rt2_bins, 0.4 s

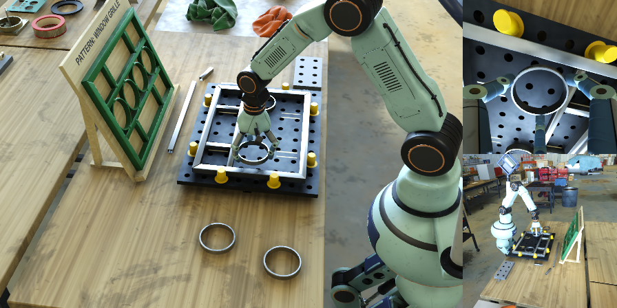R 407 -160 82, 0 0 -100, 97 -26 0, 89, tips 0 -53 146, 45 26 146, -45 27 147. Base. Camera 296 992 1098, 11 -74 -67, -99 -14 -1

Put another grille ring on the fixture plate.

0 128 127 126 128 128 128 123 128 128 128 128 129 128 129 129 127 128 128 128
